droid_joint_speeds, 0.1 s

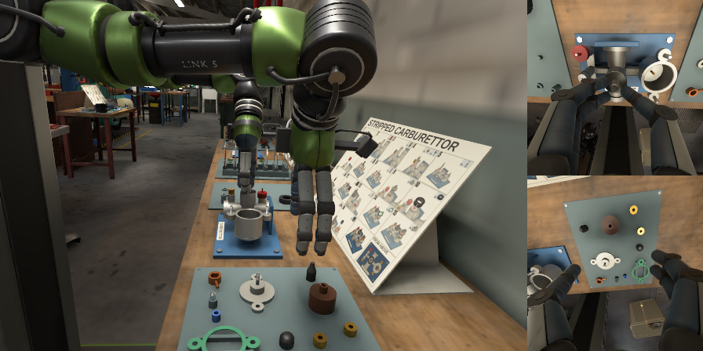R joints 14 4 89 40 -101 81, 481 -248 147, 0 0 -100, 0 -100 0, 99, tips 0 -59 145, 12 57 147, -12 57 147. L joints -24 -3 93 35 -77 106, 403 15 116, 0 6 -100, -7 -100 -6, 14, tips 0 16 146, 12 -17 147, -12 -13 146. Torso joints 826. Base. Camera 388 -641 331, 8 96 -28, 100 -7 6

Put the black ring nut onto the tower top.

[0.00, 0.00, 0.00, 0.00, 0.00, 0.00, 0.21, 0.000, 0.000, 0.000, 0.000, 0.000, 0.000, 0.000, 0.000, 0.000, 0.00, 0.00, 0.00, 0.00, 0.00, 0.00, 0.87, 0.000, 0.000, 0.000, 0.000, 0.000, 0.000, 0.000, 0.000, 0.000, 0.000, 0.000, 0.000, 0.00]
